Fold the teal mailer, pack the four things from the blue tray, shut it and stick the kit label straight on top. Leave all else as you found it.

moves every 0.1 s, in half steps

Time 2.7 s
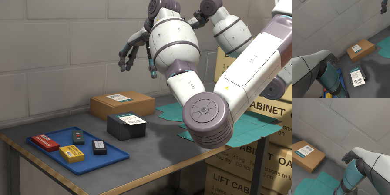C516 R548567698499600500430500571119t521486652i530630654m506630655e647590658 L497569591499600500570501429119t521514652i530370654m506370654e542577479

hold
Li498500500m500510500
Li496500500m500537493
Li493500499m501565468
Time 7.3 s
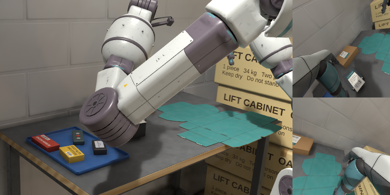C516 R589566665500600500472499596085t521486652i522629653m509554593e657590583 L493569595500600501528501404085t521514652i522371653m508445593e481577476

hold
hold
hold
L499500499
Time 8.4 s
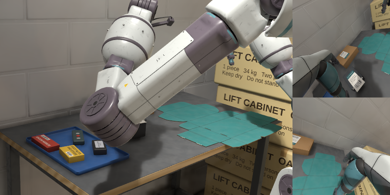C516 R589567666500600500472500596085t521486652i522629653m509554593e657590584 L493569595500600501528501404085t521514652i522371653m508445593e481577475

hold
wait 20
R505518512501492501500t500501501i500492502e534500504 L531518504501500501500t500499500i500508502
R512536522503484503500t500505501i500489502e569500509 L559534508503502500500t500495501i500512502
R519548529503480503500t500508501i500487501e587498511 L579544511504502502500t500492501i500514501
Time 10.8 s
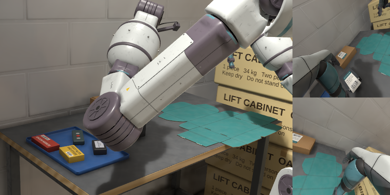C516 R590571668499600501465499594079t522488652i522620655m509554593e663590585 L501574596500600502528502404077t522511652i522380655m508445593e483579476

R519544529504480504500t500510501i500489500e583494510 L579540511504502502500t500490501i500511500
R516542529504480504500t500512501i500490500e566496501 L577542510504502502500t500490501i500510500
R515544527504480504500i500490500 L573546508504502502500t500490500i500510500
R513546526504480504500i500489494 L573546508506500500500t500489500i500511494
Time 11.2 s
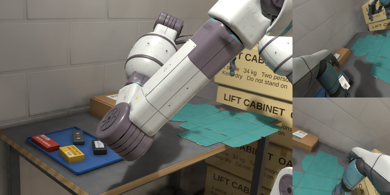C516 R593580674497600504452495588058t522502655i522607654m509554593e677589585 L516582599498600505527505404058t522498653i522394654m508445593e491586476

R515546527504480504500t500502498i501489488 L573544508t500489500i501511488
R517546527504480504500t500505499i500495492 L575542510503502500500t500491498i501505492
R517544527504480504500t500508500i501497493 L576542511504502502500t500490492i501503493
R515546527504482504500t500509499 L575542510506502500500t502491489i500500499
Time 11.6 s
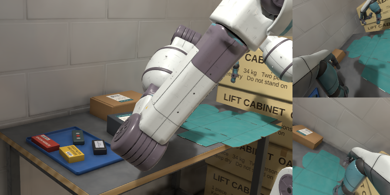C516 R596590680494600506440492580047t522508653i523597643m509554593e683590583 L532591601498600508526508404039t522484649i523403643m508445593e500593477

R515544527504482504500t500510493 L575544510506502500500t501492499i501507496m500501498
R515544527504480504500t501510488i500499499 L575544510504502502500t499504504i500500499m500501500
R516544526503480503500t501509498i501494498m500500499 L575544510504502502500t500500497
R517546527503480503500t500497503i500500499m499500500 L575544510t499496495i500501500m501500500
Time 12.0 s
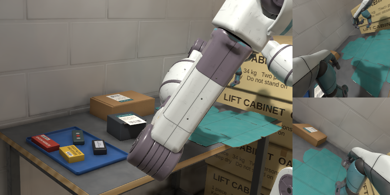C516 R599599686492599507430489570034t523520647i524593641m509554593e688590583 L547600603497599511525511404036t523482647i523404642m508446593e510600478

R515544527504480504500t500500498m500500501 L575544510504502502500t500486494i501510498m500500497
R515544527504480504500t500503496i500499500m500500499 L575542510506502500500t500500495i500499499m500499500
R515544527504482504500t500513494i501491498m501500496 L573542508506502500500t500500499i500500499m500499500
R515544527503482503500t500500495i500501501m500500499 L575544510t500497499i500503499m500500497
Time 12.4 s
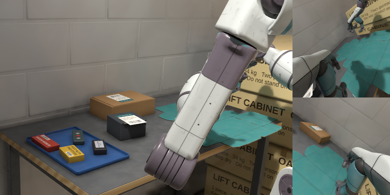C516 R602608691488599508421486560027t523525644i524590640m509555590e691588584 L562609605496599514524514404031t523478642i524407641m509445592e521605478

R515544527503480503500t500498495m500500501 L575544510504502502500t500503498i499497501m500500501
R515544527504480504500 L573542511506502500500i499495501e547518500
R515542525504482504500 L569540509506502500500e542514499
R509528516t500499500m500500501 L544526506
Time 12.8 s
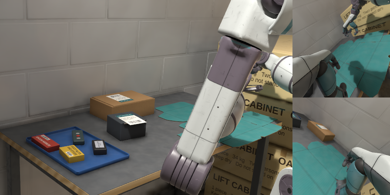C516 R604617697485598508414483548034t523521639i523596642m509554592e692587586 L577618607496599516523517404034t523480640i523404641m508446593e532609478

R504506507501496501500 L517510501
hold
L499502499
hold
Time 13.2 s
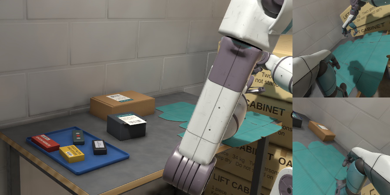C516 R604617697484598508414482547035t523520640i523596642m509554593e692586587 L578618607496598517522517404035t523480640i523404641m508445593e533610478

hold
hold
L499500501
hold
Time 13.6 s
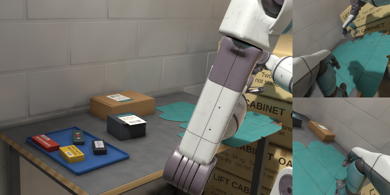C516 R605617697484598508414482547035t523520640i523596642m509554593e692586587 L578618608496598517522517404035t523480640i523404641m508445593e533610478

hold
hold
R520518525500506500500 L497522503
R542538548500510500500 L494544503
R556552560499514499500 L491556503
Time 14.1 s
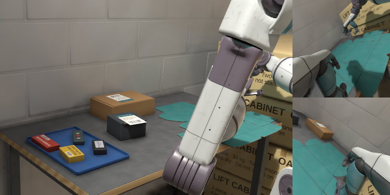C516 R609621702485598509415482550035t523520640i523596642m509554593e692585588 L577623608496599517522517404035t523480640i523404641m508445593e533609476

R553552557501514499500 L491554505
R548558551501514499500 L490554504e492496486
R541564541501512499500 L490554501e492496486
R526554525 L494544500e496498487
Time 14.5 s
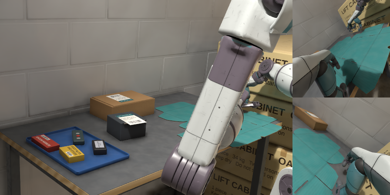C516 R619633712486599509420483558035t523520640i523596642m509554593e690584590 L575634609496599517522517404035t523480640i523404641m508445593e532609473

R510540510 L499536501e502500490
R500528500 L500526500e502500493
R499522499 L500520500e502500496
L500514500t500500501
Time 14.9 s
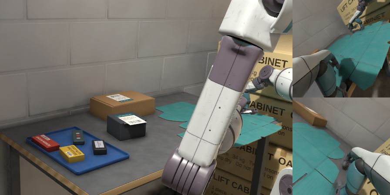C516 R620638714486598510421483559034t523521639i523596642m509554593e689584590 L575639609496599517523517404034t522479638i523404641m508445593e532609472

L500514500
Lt500502502
Rt501498501 Lt501503503
R500508500 L496510504t502504503
R499504493t501497502 L491504511
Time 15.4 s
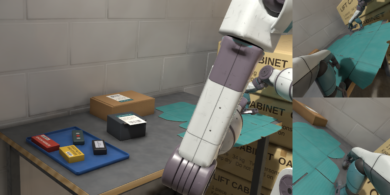C516 R620639713487599510421483559033t522521639i523596642m509554593e689584590 L575639608496599516523516404032t522477638i523404641m508445593e532609472

R498500483 L484500518t501505503
R501500480t502496502 L477500516501504501500t500504503
R504502480 L469504510501508501500
R506502480t502496501 L459504508503514500500
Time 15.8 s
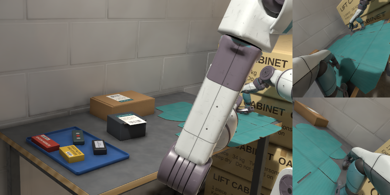C516 R620638710487599511421483559034t523521640i523596642m509554593e692586587 L571638611497599516520516403036t524482640i523404641m508445593e528608474

R507502475 L452506510503516500500
R508504471 L442506514503520500500t498501501
R507504469t501497501 L436508519501522501500
R503504468 L427508524500524500500e402448515
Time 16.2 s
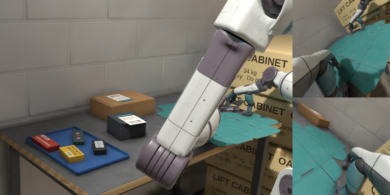C516 R622638705487599511421483559035t523520640i523596642m509554593e695589582 L563638613498599517509517402036t525481641i523404641m508445593e514602475

R498504469 L425508529501524499500t497501501e402442521
R493506469499500501500 L422508534501526499500
R490506469 L422510537501526499500t497501500
R485506470t501498500 L421510541501524499500
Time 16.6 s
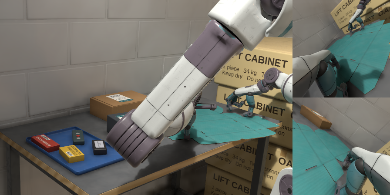C516 R621638698486599511421483559036t523519640i523596642m509554593e698591578 L547638619501599516490516402035t524480640i523404641m508445593e495590481

R484506474 L425508543501522499500
R481504477t501499500 L431508543501522499500
R479504481 L436508540501520499500t498502501
R481504485 L445506535501516499500
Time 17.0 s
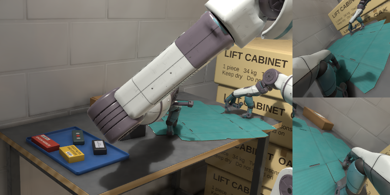C516 R618638693486599510421483559036t523519640i523596642m509554593e699593575 L533638628504599516476516404034t523480639i523404641m508445593e482578489

R485504490t501500500 L457506527501512499500
R494500500 L476502509
R504492507 L493494496501506499500
R505482509501490501500 L503472509501516499500t499502501
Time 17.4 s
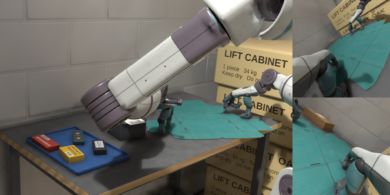C516 R617638693487599510421483559036t524519640i523596642m509554593e698593575 L528638630505599516471516406034t522480640i523404641m508445593e478573491

R501472501501480501500t500501500 L502452534503528500500
R499472499500474500500 L498452554500534500500t501500500
R499480496500474500500t499501500 L498472562499536499500t502499499
R496484496500474500500 L498484568499536499500
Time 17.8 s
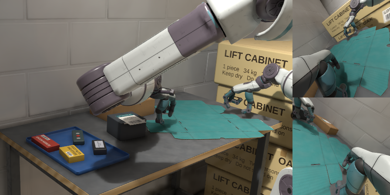C516 R617632693485598509413482545035t524520640i523596642m509554593e700589579 L528630639508599515451517414036t522481640i523404641m508445593e473565504

R496484493500472500500 L496490569499536499500
R496486493501472501500 L496492569499534499500
R500486494503474500500 L495492571501534499500
R499490493503474500500 L496496572500536500500
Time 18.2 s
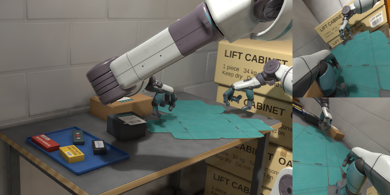C516 R616629691483598508406482527035t523520640i523596642m509554593e700586584 L527627653512598512432517429035t523480640i523404641m508445593e479564521

R497488494503474500500 L496498572500536500500
R497492494501474501500 L496496572500534500500
R499492493503474500500 L495498571500534500500
R499490493503474500500 L496496572500534503500
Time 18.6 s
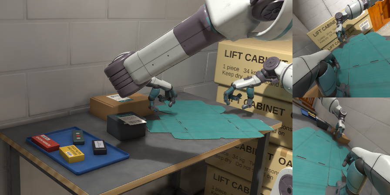C516 R615627690482598507402481509035t523520640i523596642m509554593e700583588 L526627668516598509416518448035t523480640i523404641m508445593e490563543

R499490493503476500500 L498496565500532503500
L500498541499520501500
R500500497500494500500 L498502515499508501500
hold
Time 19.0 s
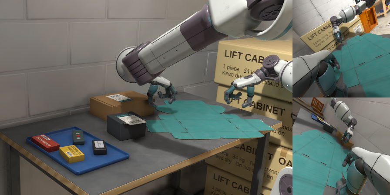C516 R615626689481598507402481497035t523520640i523596642m509554593e699581590 L526626677517598506409518462035t523480640i523404641m508445593e501558559

hold
hold
hold
R501504501 L501504499
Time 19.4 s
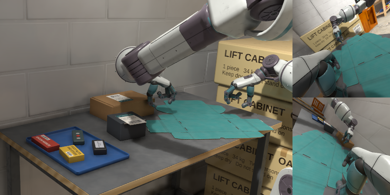C516 R615625689481598507402481497035t523520640i523596642m509554593e699581590 L526626677516598506409518462035t523480640i523404641m508445593e501558559

R501504501 L501504499
hold
hold
hold
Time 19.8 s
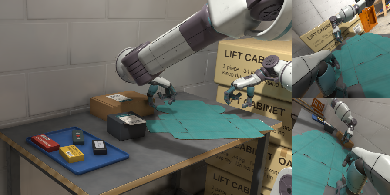C516 R615626689481598507402481497035t523520640i523596642m509554593e699581590 L526626677516598506409517462035t523480640i523404641m508445593e501558559

hold
R501512499 L502512496
R503524500500502500500 L504522493
R504530499 L506530492500502500500
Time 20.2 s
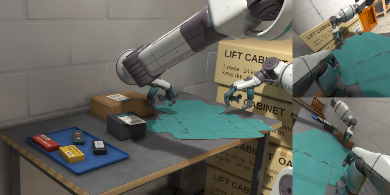C516 R616629689481598506402481498035t523520640i523596642m509554593e698582590 L526629676516598506409517462035t523480640i523404641m508445593e501559558

R506528500 L506526495
R504526502 L506526492
R503530500500502500500 L506528492
R500530500 L506530495500502500500
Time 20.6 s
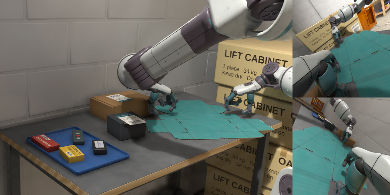C516 R617635689481598507402481499035t523520640i523596642m509554593e698583589 L527635674516598506409517463035t523480640i523404641m508445593e503561558

R499530499 L504528499
R499526499 L503528500
R500522500 L500522500
L499518499
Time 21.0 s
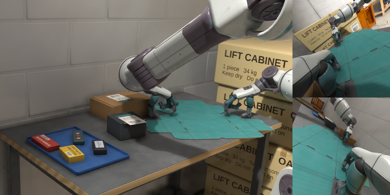C516 R616638689481598507402481499034t523521639i523596642m509554593e696584588 L528638674516599507409517463033t523479638i523404641m508445593e505562559

Lt499501502
R499510501 L501516501t500502502
Rt501498501 Lt500503503
R497508503 L503514503
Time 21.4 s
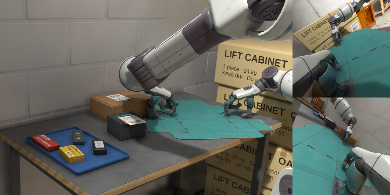C516 R617639689482598507402482499034t522521639i523596642m509554593e696584588 L527638674515599506408516463033t523478638i523404641m508445593e505562559

R493504504t502498502 L508506506t500504503
R486500505t503497502 L514502509t500504504e499498501
R479500504 L519502509t500503503e500498503
R477502502 L521504508t499502503e506502503
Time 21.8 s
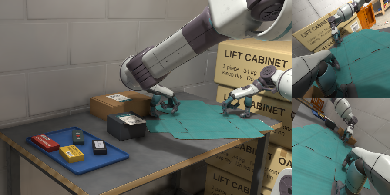C516 R614638689482598507402482499036t523519640i523596642m509554593e695584589 L530637675515599506408516463037t522482641i523404641m508445593e504561559

R483500499 L515506505t499500502e510504502
R492500500t501499501 L508504503t500499501
R496496501 L504502502t501498500
R496492501t501501500 L504498502t501497499
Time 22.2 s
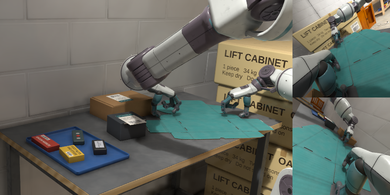C516 R613638689482598507402482499037t524517641i523596642m509554593e695584589 L531637675515599506408516463038t522483642i523404641m508445593e505561559

R496488501t501502500 L506492500t502497499
R494482500 L506484500t502496498
R493476498t500504499 L508478500
R490472498t500505498 L513474502500498500500t501495498
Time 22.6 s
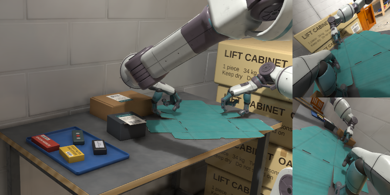C516 R612634689481598507402481499038t524517642i523596642m509554593e695584589 L531633676515599506408517463037t523483641i523404641m508445593e503561559

R486472500499504501500 L517472506499492499500t501495498
R479470501499510501500t500506497 L519470509500484497500t501495497
R472468505497520503500t499506497 L525470515500474497500t501494497
R464468509497528503500t499504499i500499497 L529472519501468499500t500497499i501502497
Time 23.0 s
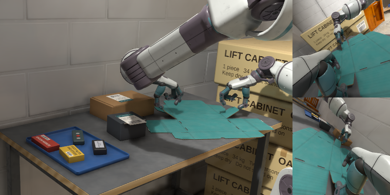C516 R610626690482598508402482508037t524518640i523596642m509554593e696583589 L534626678514599508414516452036t524481640i523404641m508445593e500561555

R459476511497534503500t499504500i500498500m500500499 L536476524501466499500t500496500i501503500
R456488514496536504500t499506500i500496500m500500497 L537488525501464499500t499495500i500504500m500500497e484508480
R456498517494536503500t500505499i500496500 L537498525500464497500t500495499i500504500e489508483
R458490520496534501500t501504498m500500496 L532490525503464497500t500496498m500500496e491502487
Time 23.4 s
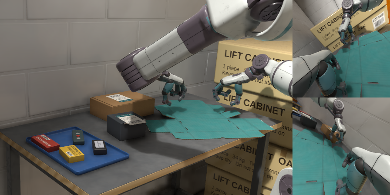C516 R601623693483598508407482532029t523524640i524592641m509554590e693586587 L541623683512599510428516432029t523476640i524408640m508445590e497562552

R457494513497534500500t501499495i500501495m500500502 L533494521504466499500t500502497i500498498m500500502
R460508507497536500500t501501494i501500495 L533506515503466500500t501500494i501500495
R463524502497536500500i501499496 L535522511500466500500t501499495i501501496
R469532499499534499500t501504497i501497498 L532532511500464500500t501496497i501503497
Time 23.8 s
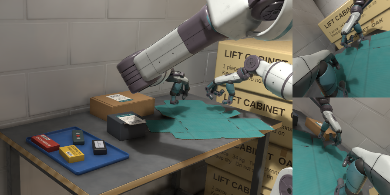C516 R593625695485599509418483555027t524525634i525591635m509554592e686589585 L547625686509599513447516417027t524475634i525409636m508445592e497563551

R468534495500532500500t500502499i500496500 L534536507501466501500t500497499i500503499m500500501
R466530490503530500500t500504500i500495500 L534528504503470500500t500496500i500505500
R469530488503524500500t500504500i500495500 L532526503503476500500t500494500i500505500
R472532488501518499500t500504500i500495500 L530530502501484501500t500496500i500505500
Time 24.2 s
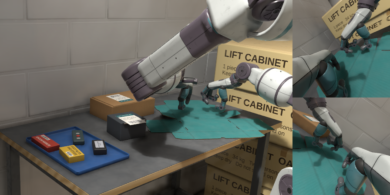C516 R587631693487598512430482569020t524529633i525585635m509554593e679594579 L554630688507599516464517408019t524470634i525414635m508445593e501568549

R478536491t500503500i500495500 L524536502501492501500i500505500
R480534494t500502500i500497500 L520536501500496500500t500498500i500504500
R489532497t500502500i500498500 L513534499
R493530496t500503500 L510530499t500497500i500501500
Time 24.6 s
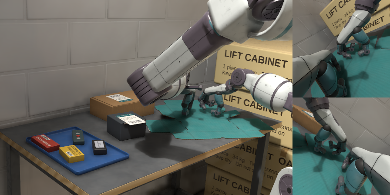C516 R584638692488599512431483571015t524533634i526582635m509554593e675596576 L557637688506599516467517407014t524467634i526419635m508445593e506572549

R497518497t500500499i500498499 Lt500500499i500502499
Rt501503498i501495498m500500498 L503506500t501497498i501505498m500500497
Rt500502500i500500499m500500501 L500500500t500499500i500500501m500501500
Rt500502500i500499500m500499500 Lt500498500i500501500m500500499
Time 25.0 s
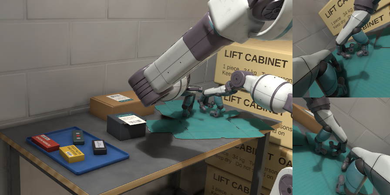C516 R583639692488598512431483571011t524535633i526579634m509554592e675596576 L558639688506599516466517407011t524465633i526421635m508446592e507573550

R501500499500498500500t499498501i499505501m500500501 L497498500500502500500t499502501i499495501m500500502
R510478505500486500500t500494500i499507501 L490478501500514500500t500506500i499493500
R521456511500470500500t500490502i499510500 L483458502500528500500t500510502i499490500m500500501
R535450511503462500500t500489502i498511502 L473456498500534500500t500511502i499489502
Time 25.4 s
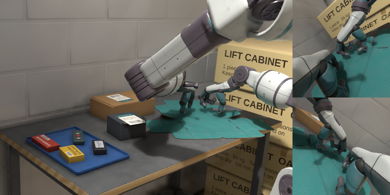C516 R586633693487598512423482561022t524528634i525588635m509554593e679594580 L555633688507598516455517412022t524472634i525412635m508446593e504569551

R542466504501458501500t497490506i498510506e547468536 L469470490499536499500t497510506i498490506
R550480497501458501500t497494504 L465484483499536499500t497506504
R551480496503460500500 L462482483499536499500
R553484492503460500500t500499502 L461486482499536499500t499501502
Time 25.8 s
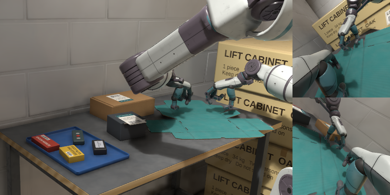C516 R595629692484598510409482536034t521520638i523596641m509554593e688588585 L548629685511599513435517426034t521480639i523404641m508446593e499564552

R554490491503460500500 L462490480499536499500
R560494494503460500500t500500501 L461494479499536499500
R565498494503460500500t501500500 L458494479499536499500t502500500
R575504498500464500500 L455496479499536499500e499480517
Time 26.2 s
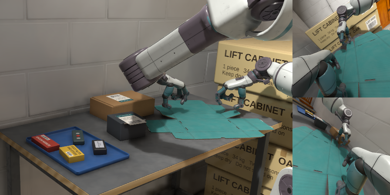C516 R608628690482598509402481509035t522520640i523596641m509554593e696583589 L541627680514598510419518445034t522480640i523404641m508446593e499562554

R579516503500470500500 L453500476497534500500
R554534502500482500500 L440508474497530500500
R518544499 L436518475497524500500
R497534497499498499500 L455534484500514500500
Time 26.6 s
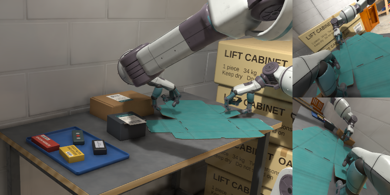C516 R616635690481598506402481498035t523520640i523596641m509554593e698581590 L529630675516598507410518461034t523480640i523404641m508446593e499559557

L485542495500506500500
L503534500499502501500
hold
hold
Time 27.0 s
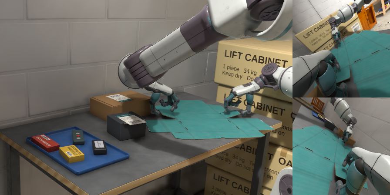C516 R616635691481598506402481498035t523520640i523596641m509554593e697582590 L529635676516598507409517463034t523480640i523404641m508446593e502560559

hold
hold
hold
R499500501 L500500500
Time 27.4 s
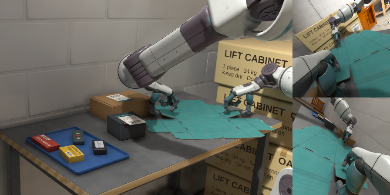C516 R616635691481598506402481498035t523520640i523596641m509554593e697582590 L529635675516599507409517463034t523480640i523404641m508446593e502560559

R499498501 L499498499
L499498499
hold
hold
